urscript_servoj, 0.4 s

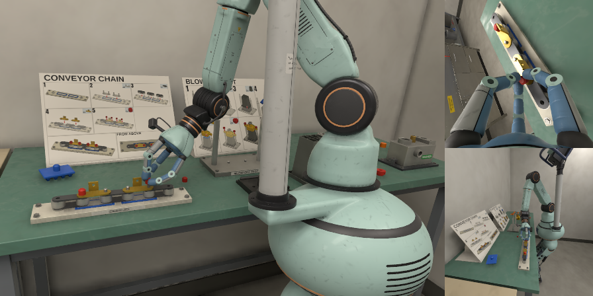R joints -39 28 136 104 38 11, 193 386 69, -19 69 -70, 20 -67 -72, 8, tips 0 -5 145, 14 7 146, -14 7 146. Torso joints 290. Base. Camera -544 528 394, 87 -40 -31, -39 -92 7
servoj([-0.6776, 0.4932, 2.3808, 1.8181, 0.6711, 0.1957])
rq_move(240)
set_thumb([0.000, -0.005, 0.145])
set_index([0.014, 0.007, 0.146])
set_middle([-0.014, 0.007, 0.146])
set_torso([0.290])
set_base([0.000, 0.000, 0.0000])

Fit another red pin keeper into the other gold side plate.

servoj([-0.6743, 0.5180, 2.3797, 1.8451, 0.6773, 0.1580])
rq_move(255)
set_thumb([0.000, -0.003, 0.144])
set_index([0.007, 0.006, 0.143])
set_middle([-0.008, 0.006, 0.144])
